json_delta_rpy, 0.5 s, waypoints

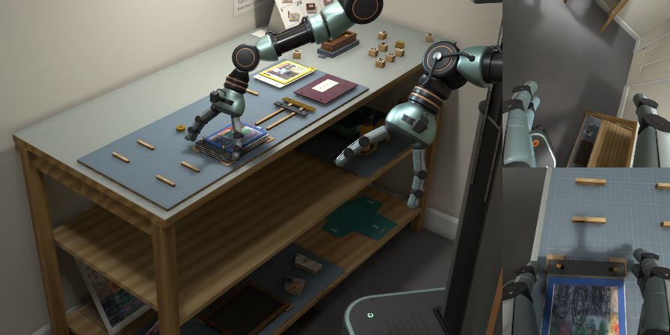R 608 -165 41, 41 36 -84, 71 -70 5, 126, tips 0 -73 146, 12 72 147, -12 72 147. L 380 410 282, 55 31 -77, 80 -44 40, 126, tips 0 75 145, 12 -74 147, -12 -74 147. Base. Camera 798 1475 1008, -15 -83 -53, -99 17 1

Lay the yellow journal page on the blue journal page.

{"right": {"position": {"x": -34.8, "y": -54.9, "z": 52.5}, "rotation": {"roll": -18.8, "pitch": -4.4, "yaw": 17.3}, "thumb": {"thumb_x": 0.0, "thumb_y": -0.9, "thumb_z": 0.2}, "index": {"index_x": 0.0, "index_y": -0.4, "index_z": 0.3}, "middle": {"middle_x": 0.0, "middle_y": 0.3, "middle_z": 0.4}}, "left": {"position": {"x": -0.2, "y": 0.1, "z": 0.0}, "rotation": {"roll": 0.0, "pitch": -0.1, "yaw": 0.0}}, "base": {"forward": 0.1, "left": 0.0, "turn_left": 0.0}}
